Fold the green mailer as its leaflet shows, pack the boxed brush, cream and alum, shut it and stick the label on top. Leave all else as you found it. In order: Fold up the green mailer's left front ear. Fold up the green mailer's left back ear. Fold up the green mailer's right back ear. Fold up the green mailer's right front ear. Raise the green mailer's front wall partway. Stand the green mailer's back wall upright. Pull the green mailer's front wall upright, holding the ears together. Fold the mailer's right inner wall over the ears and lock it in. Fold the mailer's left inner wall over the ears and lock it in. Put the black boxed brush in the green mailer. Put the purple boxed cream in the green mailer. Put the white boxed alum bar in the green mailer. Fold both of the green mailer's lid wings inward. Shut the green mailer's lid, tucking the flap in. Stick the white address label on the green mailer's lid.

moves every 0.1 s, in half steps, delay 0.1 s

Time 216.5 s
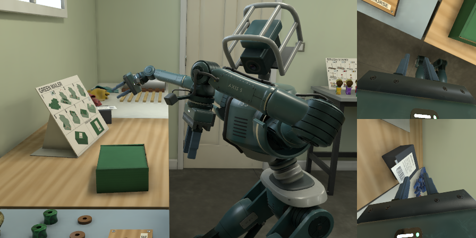C513 R418581728415552495450415484036e530564694 L508578481483598496479500598036e573544435

hold
hold
R532518507 B500500500
R557540513
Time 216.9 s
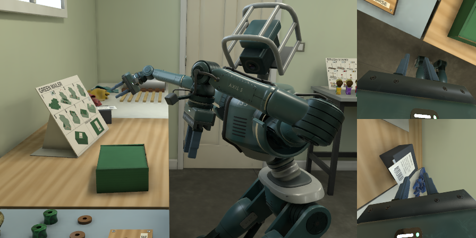C513 R418582728415552494450415483036e529564695 L509578482483598496478500598036e573543437

R537552511
R501552502
R489534497
hold
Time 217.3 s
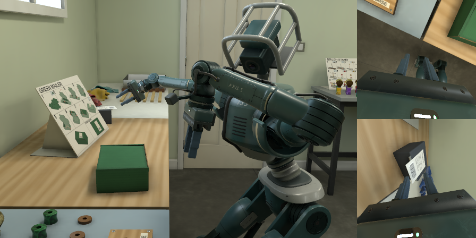C513 R424592730415552495450415483036e537567698 L509578482483598496478500598036e573543438

hold
hold
hold
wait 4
R498498501
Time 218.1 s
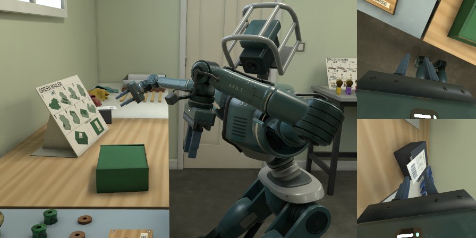C513 R423593730415552495450415483036e536567698 L509578482483598496478500598036e573544438

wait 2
R500500500
hold
R497502499
R487510498
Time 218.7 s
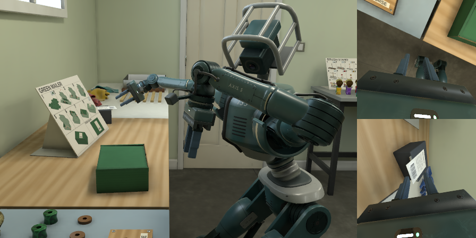C513 R423592730415552495450415483036e536567698 L509578482483598496478500598036e573544438

R478520499
R476520498
R476514498
R476510498
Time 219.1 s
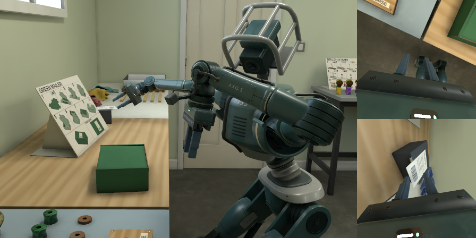C513 R419596730415552494450415483036e531566697 L509578482483598496478500598036e573544438

R476512498
R476512496
hold
hold
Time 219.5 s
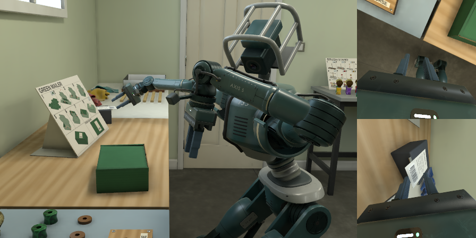C513 R418596731415553494449416484036e528566695 L509578482482598496478500598036e573543438

R479512496501500502464
hold
hold
R476506491
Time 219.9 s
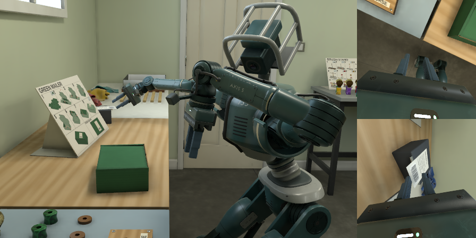C513 R418597731416554494448416484024e527566695 L509578482483598496478500598036e573544438

hold
hold
hold
R504496502
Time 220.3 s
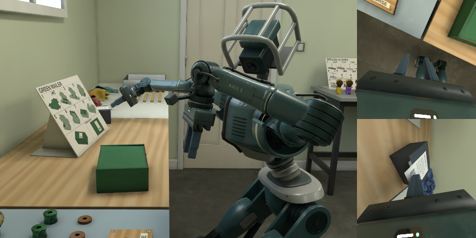C513 R414597729415552494449416483000e525566694 L509578482483598496478500598036e574544438

R501496502
R500494500
R500494500
R500496500
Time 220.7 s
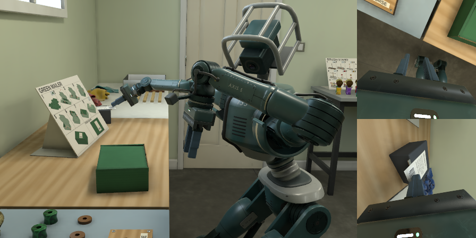C513 R415596730415552494449415483000e526566695 L509578482483598496478500598036e573543438

hold
hold
hold
R505486501
R512470500
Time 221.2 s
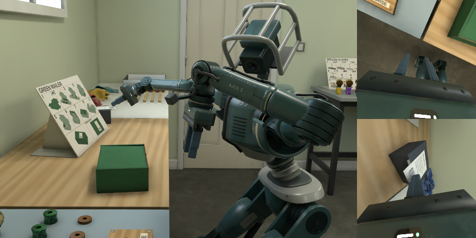C513 R415596730415552494449415483000e526566695 L509578482483598496478500598036e573543438

R513464502
R510460501
R507448500
R509436499
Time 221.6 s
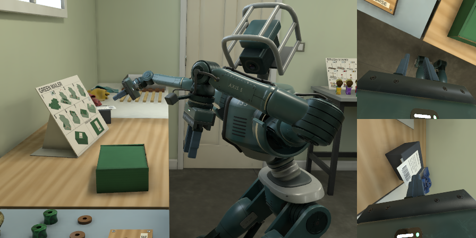C513 R418585730415552494449415483000e529564696 L509578482483598496478500598036e573544438

R509432492
R510436478500502500500
R514448450
R517458420
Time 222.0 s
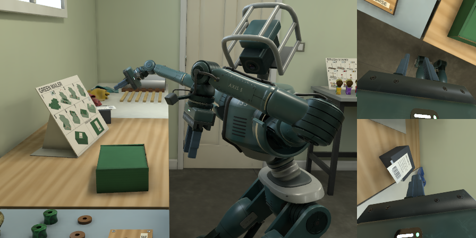C513 R420573726415552495449415484000e530563696 L509578482483598496478500598036e573544438

R518470403500502500500
R518480398
R518486398498502501500
R518486398498502501500
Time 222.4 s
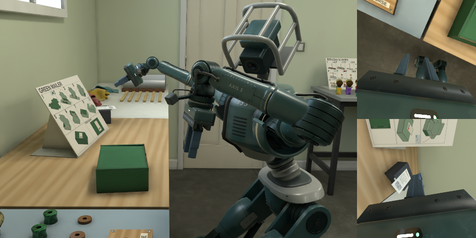C513 R423567705415552497449415484000e538567699 L509578482483598496478500598036e573543438

R518484398500502500500
R517484396
R517486396499502498500
R518486398
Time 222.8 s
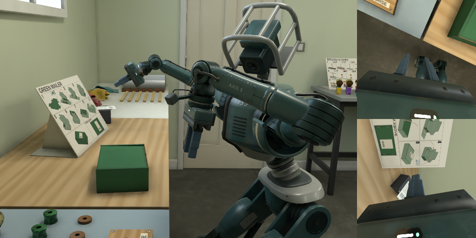C513 R427563682414552499449415485000e540567699 L509578482483598496478500598036e573543438

R516484399
R516484399498502501500
R518486398
R518486398500502500500e457468484 Le498500501
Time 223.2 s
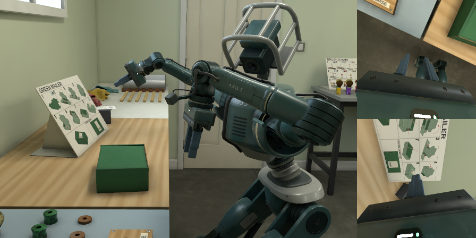C513 R431560660414551500449415487000e534564698 L509578482483598496478500598036e573543438

R518484398
R520480397500502500500
R518488398499502498500
R516488399499502498500
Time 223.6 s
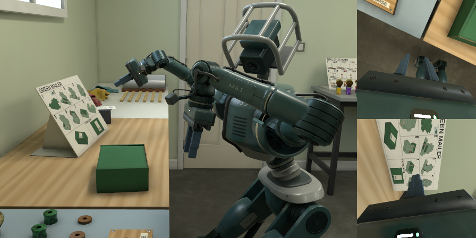C513 R435556637414551502449415487000e524557693 L509578482483598496478500598036e573544438

R518488398499502498500e440450450
R522490396500502500500e443446443
R523496398500502500500e446448437
R524500399500502500500
